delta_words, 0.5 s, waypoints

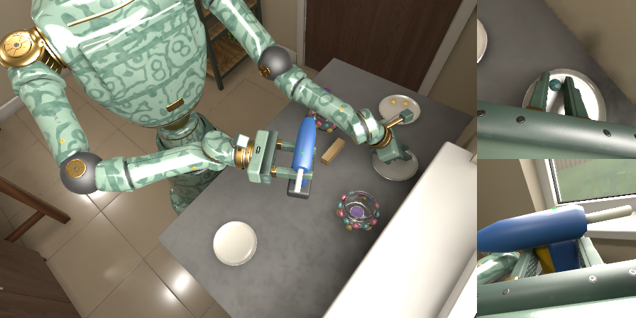R 59 568 328, 97 0 -24, -24 -1 -97, 50. L 358 803 469, 70 71 0, -1 1 -100, 21. Base. Camera 1625, -13 84 52, 99 16 0

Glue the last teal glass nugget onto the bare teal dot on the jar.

R right 0 tipaway 0 close 2 L up 18 tipaway 0 close 7 B500500500
